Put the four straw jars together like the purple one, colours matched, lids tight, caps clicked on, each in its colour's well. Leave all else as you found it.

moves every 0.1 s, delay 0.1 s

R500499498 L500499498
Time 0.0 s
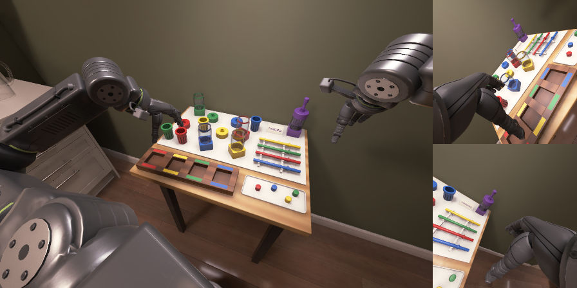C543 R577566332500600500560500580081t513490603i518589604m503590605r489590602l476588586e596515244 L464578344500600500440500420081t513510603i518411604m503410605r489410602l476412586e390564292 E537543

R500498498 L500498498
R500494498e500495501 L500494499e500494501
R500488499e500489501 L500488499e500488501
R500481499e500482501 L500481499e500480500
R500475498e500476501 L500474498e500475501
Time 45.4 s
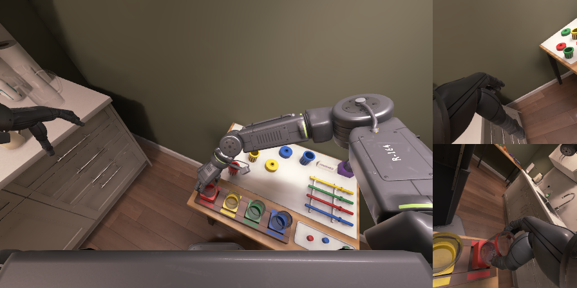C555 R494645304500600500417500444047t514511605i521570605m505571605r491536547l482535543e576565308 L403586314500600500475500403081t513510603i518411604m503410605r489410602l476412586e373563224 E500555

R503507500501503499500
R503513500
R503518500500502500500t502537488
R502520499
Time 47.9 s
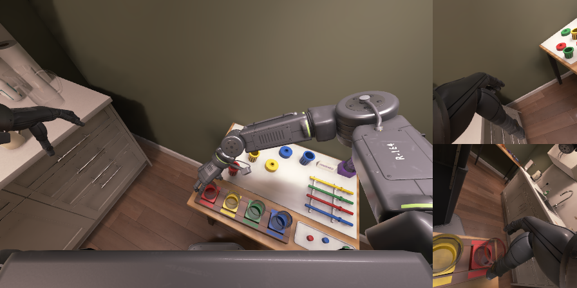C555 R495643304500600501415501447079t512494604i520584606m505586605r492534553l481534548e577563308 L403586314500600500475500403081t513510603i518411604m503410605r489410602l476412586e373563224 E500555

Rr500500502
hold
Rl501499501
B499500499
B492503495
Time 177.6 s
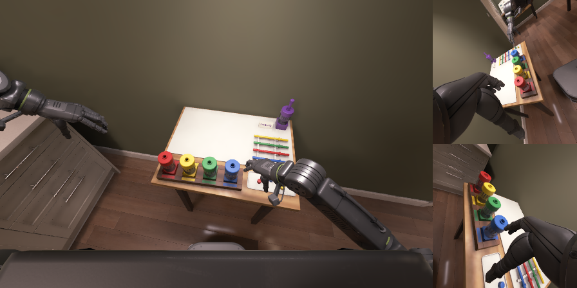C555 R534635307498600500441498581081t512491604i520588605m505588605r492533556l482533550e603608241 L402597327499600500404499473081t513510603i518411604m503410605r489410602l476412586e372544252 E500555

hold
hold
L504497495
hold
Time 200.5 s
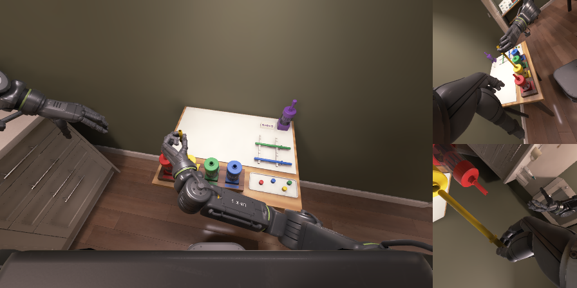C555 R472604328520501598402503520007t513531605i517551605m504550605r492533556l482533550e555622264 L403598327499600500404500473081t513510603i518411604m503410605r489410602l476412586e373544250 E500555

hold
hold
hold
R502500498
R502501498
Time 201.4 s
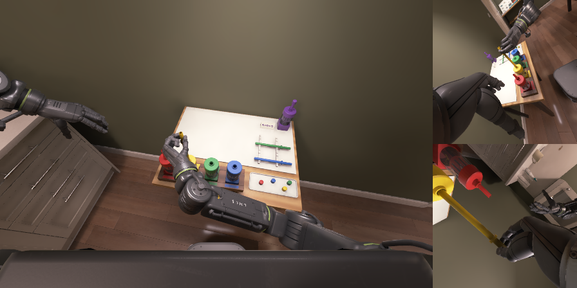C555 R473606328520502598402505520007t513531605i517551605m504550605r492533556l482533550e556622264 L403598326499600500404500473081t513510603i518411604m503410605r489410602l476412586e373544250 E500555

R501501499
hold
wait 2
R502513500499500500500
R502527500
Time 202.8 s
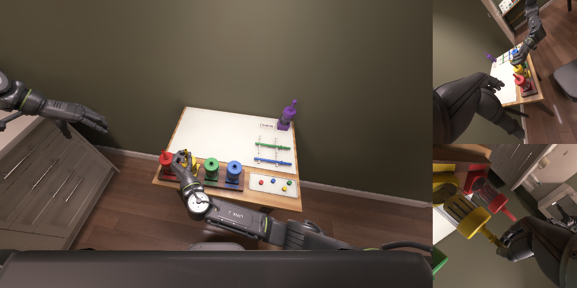C555 R473633329520502598402506520007t513531605i517551605m504550605r492533556l482533550e557624258 L403598327499600500404500473081t513510603i518411604m503410605r489410602l476412586e373544250 E500555

hold
R501501499
hold
hold
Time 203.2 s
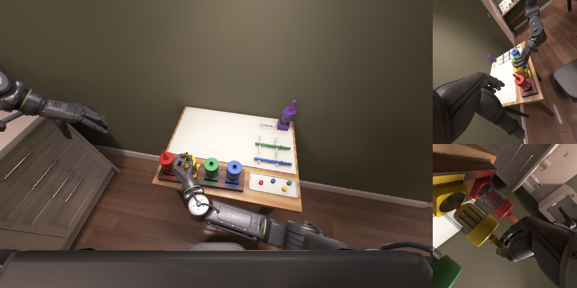C555 R473637329520502598402506520007t513531605i517551605m504550605r492533556l482533550e557624257 L403598327499600500404500473081t513510603i518411604m503410605r489410602l476412586e373544250 E500555

Rt499500500i500495499m499499501
R501499499500499500500i500498499m500499500
Rt500499500i500501500m500501500
R501499499500500500500i500502500
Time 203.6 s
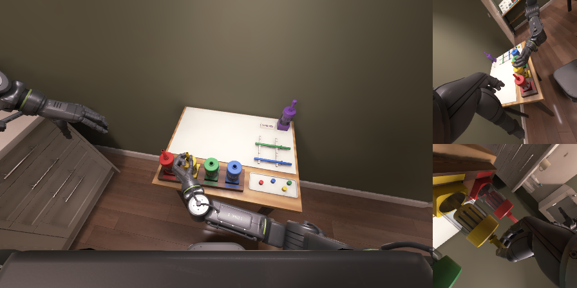C555 R473637329520503598402506519009t513529605i517551605m504550605r492533556l482533550e557624257 L403598327499600500404500473081t513510603i518411604m503410605r489410602l476412586e373544250 E500555

Rt500500499i500503500m500503499
R501497499500500500500t500498500i500503500m500503500
R501489499t500493500i500505500m500505500
R501478499500501500500i501504500m501504501
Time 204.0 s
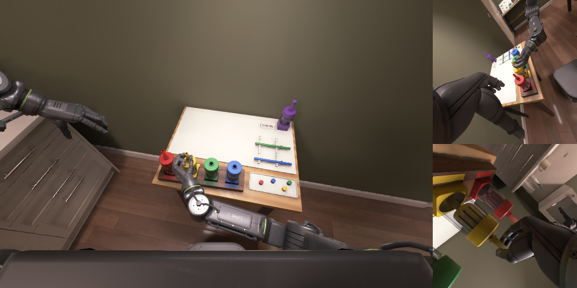C555 R473636329520503598402506520012t513528605i517554605m504553604r492533556l482533550e557624257 L403598327499600500404500473081t513510603i518411604m503410605r489410602l476412586e373544250 E500555

R502466500498503501500i502501500
R505459501496506502500i502500500
R518461505492510503500
R534469510488515505500i501500500
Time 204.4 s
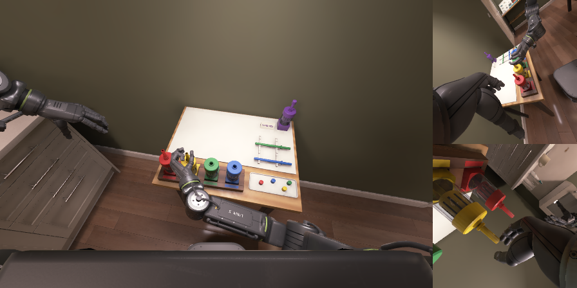C555 R473627329523505597403505523022t513522605i519556605m505557605r492533556l482533550e557624258 L403598327499600500404500473081t513510603i518411604m503410605r489410602l476412586e373544250 E500555

R549486515484519507500e506501498
R558503518481522508500
R562516520479525510500
R564522520478526512500
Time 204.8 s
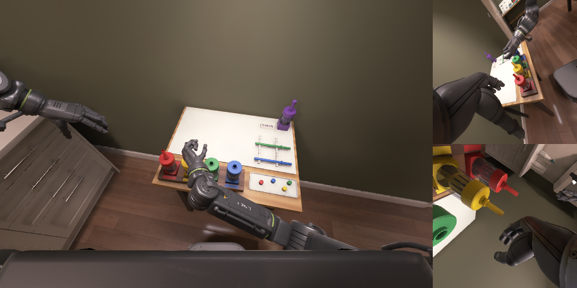C555 R488623334540524589409505540022t513522605i520556605m505557605r492533556l482533550e558624257 L403598327499600500404500473081t513510603i518411604m503410605r489410602l476412586e373544250 E500555

R564524521478527515500
R565525521479526517500
R566525521479524519500
R567525521479522521500
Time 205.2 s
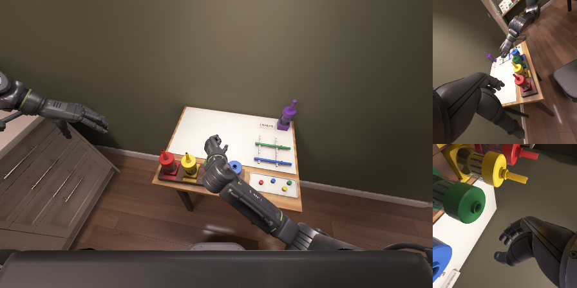C555 R508631340556550567422504563022t513522605i520556605m505557605r492533556l482533550e560625255 L403598327499600500404500473081t513510603i518411604m503410605r489410602l476412586e373544250 E500555

R568525521480522522500
R568525522482522523500e517496506
R567524522483524524500e515495508
R568524522485526525500
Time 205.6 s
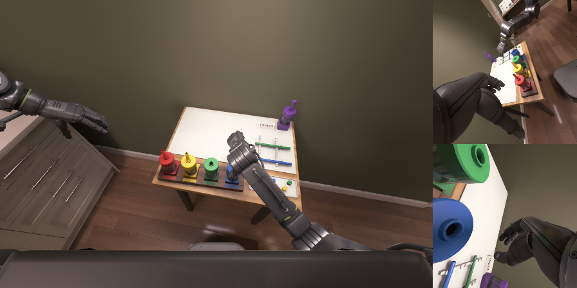C555 R526639346555572543436503577022t513522605i520556605m505557605r492533556l482533550e565624255 L403598326499600500404500473081t513510603i518411604m503410605r489410602l476412586e373544250 E500555

R568524521487528526500
R568525521489529526500
R569526520491528526500
R569526520494527525500
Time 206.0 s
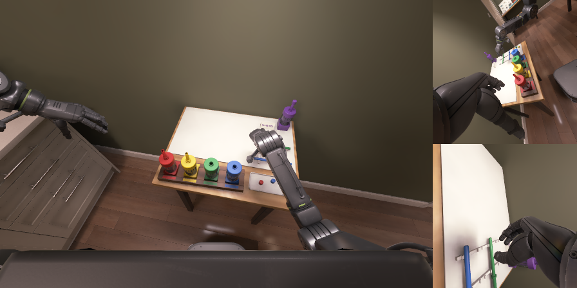C555 R546648352541590516460502591022t513522605i520556605m505557605r492533556l482533550e568623257 L403598326499600500404500473081t513510603i518411604m503410605r489410602l476412586e373544250 E500555

R569526520496527524500
R569526519498527523500
R568526519500527521500
R565526518501527518500
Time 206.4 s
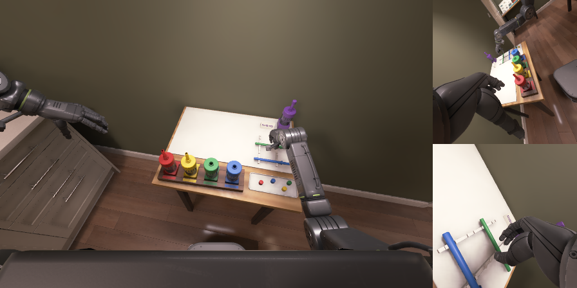C555 R569657359515599501491501600022t513522605i520556605m505557605r492533556l482533550e572621261 L402598326499600500404500473081t513510603i518411604m503410605r489410602l476412586e373544250 E500555

R555522515502523513500
R543517511501518507500
R527510506501511503500
hold
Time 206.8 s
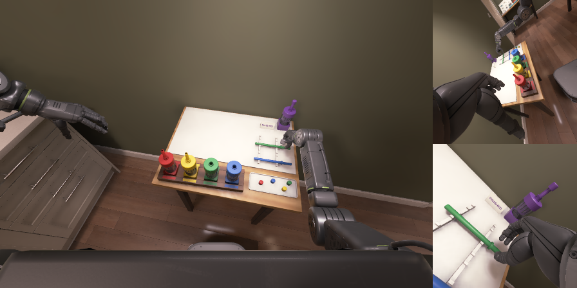C555 R585664364500600499515501599022t513522605i520556605m505557605r492533556l482533550e574618266 L402598326499600500404500473081t513510603i518411604m503410605r489410602l476412586e373544250 E500555

hold
hold
hold
hold
R501509500
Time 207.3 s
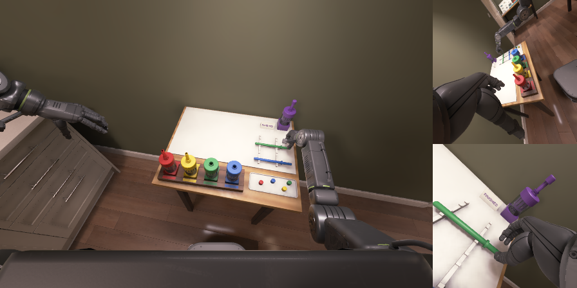C555 R587665364500600500518500598022t513522605i520556605m505557605r492533556l482533550e574617267 L402598326499600500404500473081t513510603i518411604m503410605r489410602l476412586e373544250 E500555

R501516500
R501521500
R500520499
R500514499
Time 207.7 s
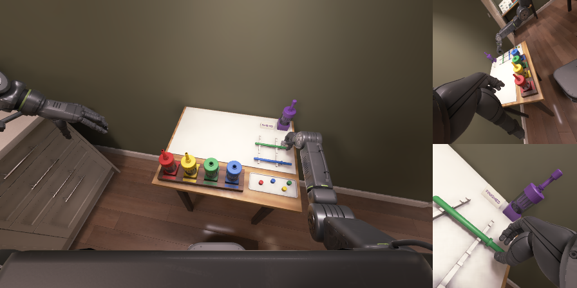C555 R587670365500600500518500598022t513522605i520556605m505557605r492533556l482533550e574617268 L402598326499600500404500473081t513510603i518411604m503410605r489410602l476412586e373544250 E500555

hold
hold
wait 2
Rt500509500i498492500m499492500
hold
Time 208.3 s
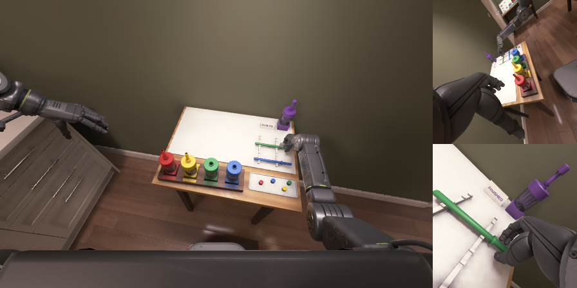C555 R587673365500600500518500598022t513522605i520556605m505557605r492533556l482533550e573617268 L402598326499600500404500473081t513510603i518411604m503410605r489410602l476412586e373544250 E500555

Ri498492500
hold
Rt501505499i499496500m499498499
Rt501508498i499494499m499497499
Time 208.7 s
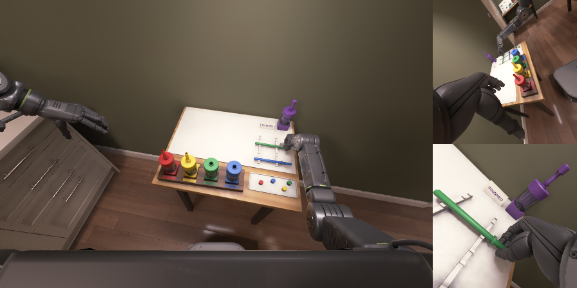C555 R587673365500600500518500598009t513528605i518550606m504550606r492533556l482533550e573617268 L402598326499600500404500473081t513510603i518411604m503410605r489410602l476412586e373544250 E500555

Rt501510496i499493498m499496498
Rt501512495i500492497
Rt501514494i500493497
Rt501515494i501494497m501496498
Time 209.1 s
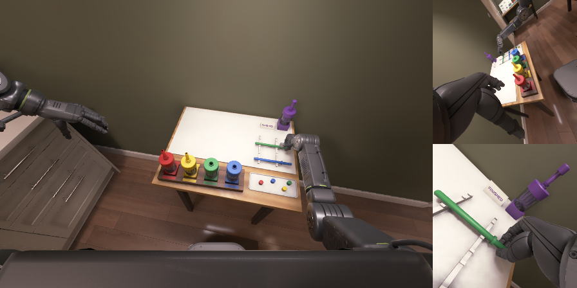C555 R587673365500600500518500598008t513529605i517549606m502549605r492533556l482533550e573617268 L402598326499600500404500473081t513510603i518411604m503410605r489410602l476412586e373544250 E500555

hold
hold
hold
R501487499500498497500t498500501i498496499m501498499
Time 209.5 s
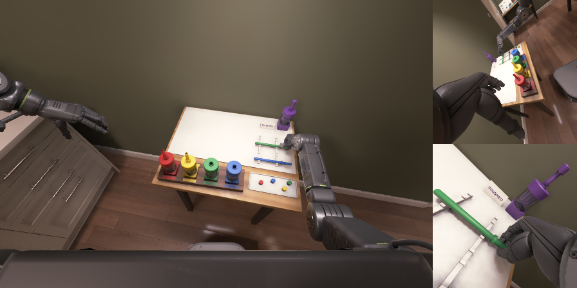C555 R587673364500600500518500598007t513531604i519550606m503550605r492533556l482533550e573617268 L402598326499600500404500473081t513510603i518411604m503410605r489410602l476412586e373544250 E500555

R500472499500494494500t498500502i497494499m501497499
R499453499499487488500t498501502i497492499m501496499
R497440498499480481500t499505500i498492498m500495499
R492431496499476474500t501510498
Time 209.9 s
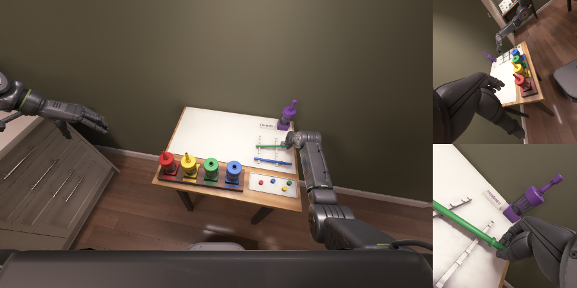C555 R587666365506600500513499599009t511527606i516547606m504549605r492533556l482533550e575617267 L402598326499600500404500473081t513510603i518411604m503410605r489410602l476412586e373544250 E500555

R487428494501474469500t502515496i501496498m499497500
R477430490503475466500
R467435485505476464500
R455443479508478462500t501505496i503500499m500501498
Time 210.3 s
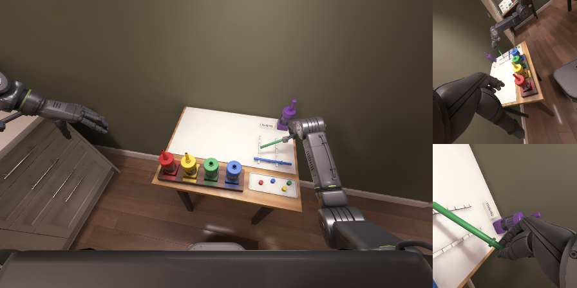C555 R584644364535594506487499599008t511528606i516548606m503548606r492533556l482533550e580616265 L402598326499600500404500473081t513510603i518411604m503410605r489410602l476412586e373544250 E500555

R446452475510480461500t501506495i503499499m501502498
R439462472513483461500t501504495i503499499m501503498e484513483
R435469470515485462500t501508493i502496498m501500497e466520478
R432473469516487463500t501508496i499495498m501497498e450525470
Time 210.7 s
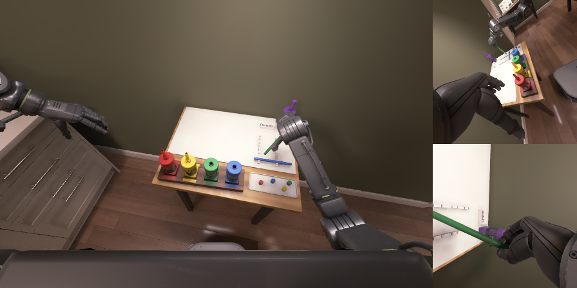C555 R573629359563575522467500594008t512529604i519550606m503551605r492533556l482533550e581617261 L402598326499600500404500473081t513510603i518411604m503410605r489410602l476412586e373544250 E500555

R432475469517488464500t501509499i497493498m500493499e449522469
R432475469518487466500e461516472
R433475469518486468500e477509478
R434475469518483472500i499498500m499498501
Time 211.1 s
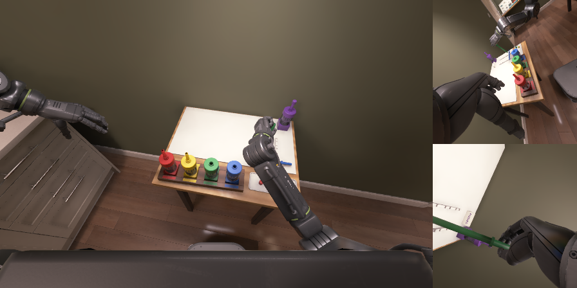C555 R553620350581540543453500588007t512531602i519549605m504551605r492533556l482533550e568624252 L402598326499600500404500473081t513510603i518411604m503410605r489410602l476412586e373544250 E500555

R435476469517481476500i499497500m499498501
R436475469513479484500i499495499m499497500e498502494
R436474468508478491500i499491497m500494498e497501501
R435473469504478496500i499490497m501493497e491501504
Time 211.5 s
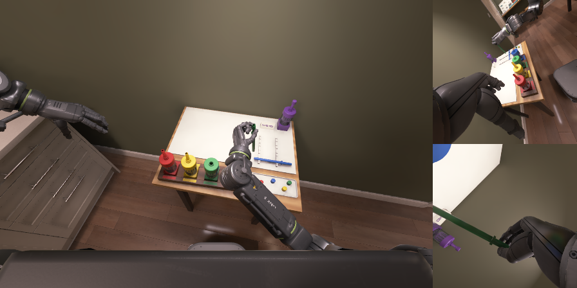C555 R533611342579507561439500579007t512532603i518551607m503551607r492533556l482533550e565625248 L403598327499600500404500473081t513510603i518411604m503410605r489410602l476412586e373544250 E500555

R435473469501479498500m502492495e484501505
R435474470501480499500
R438478471500481500500
R449493476501482500500
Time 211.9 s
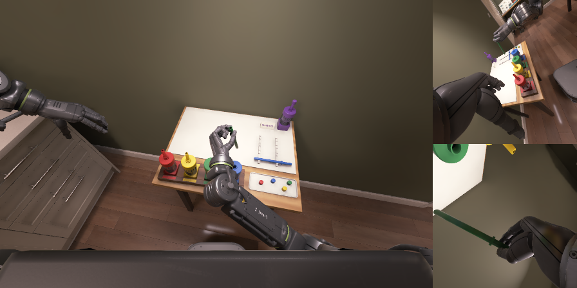C555 R512603333563500577423501563006t512530604i517549606m504548605r492533556l482533550e561626248 L403598327499600500404500473081t513510603i518411604m503410605r489410602l476412586e373544250 E500555

R464510482500484500500
R480516489500489500500
hold
R497505497500497500500
